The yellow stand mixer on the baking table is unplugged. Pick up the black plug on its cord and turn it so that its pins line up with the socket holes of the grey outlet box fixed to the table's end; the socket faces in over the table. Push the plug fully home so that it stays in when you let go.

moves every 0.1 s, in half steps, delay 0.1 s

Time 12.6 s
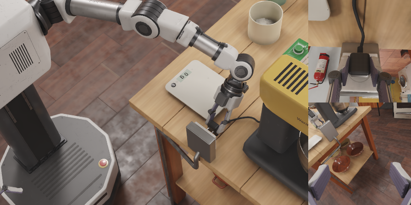C556 R371821380593536507496530405096e259753392 L507854461460583460571500430035e461786518

L485496491
L483498491
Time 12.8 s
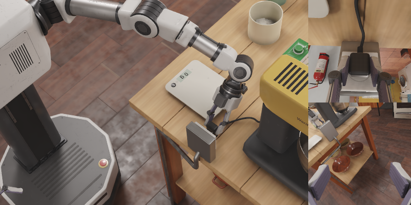C556 R371821380593536507496530405096e259753392 L506854460461583460572500430035e460785517

L479496485
L477494486
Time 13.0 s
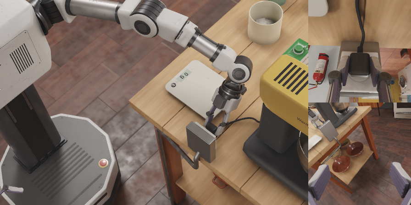C556 R371821380593536507496530405096e259753392 L505854459461583460572500430035e460783517

L475494482
L470494478
